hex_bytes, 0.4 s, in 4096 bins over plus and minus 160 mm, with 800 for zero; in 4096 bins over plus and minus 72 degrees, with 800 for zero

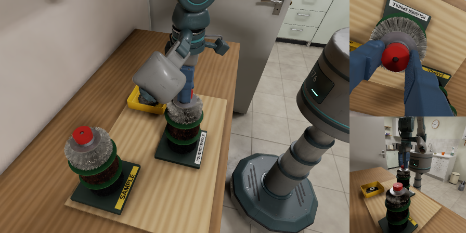R 29 340 381, 0 100 -1, -19 -1 -98, 34. Camera 1443, 1 74 67, 100 -1 0

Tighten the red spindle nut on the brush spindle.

7607B78027FC7FAD62FFF
